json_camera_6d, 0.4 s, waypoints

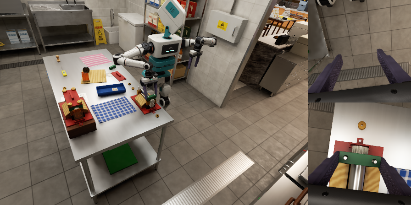R -25 -52 1435, 8 92 39, -84 27 -47, 88. L 377 -356 1659, -10 77 64, 83 -28 48, 80. Base. Camera 1005, 10 -77 -63
{"right": {"position": [-0.025, -0.052, 1.435], "rotation": [0.536, 0.286, -0.794, -0.840, 0.271, -0.470], "gripper": 0.088}, "left": {"position": [0.377, -0.356, 1.659], "rotation": [-0.543, -0.579, 0.608, 0.833, -0.282, 0.476], "gripper": 0.080}, "base": [0.000, 0.000, 0.000]}

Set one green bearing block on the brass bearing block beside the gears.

{"right": {"position": [-0.026, -0.041, 1.444], "rotation": [0.537, 0.281, -0.795, -0.839, 0.270, -0.472], "gripper": 0.100}, "left": {"position": [0.377, -0.356, 1.659], "rotation": [-0.543, -0.578, 0.609, 0.833, -0.281, 0.476], "gripper": 0.080}, "base": [0.000, 0.000, 0.000]}
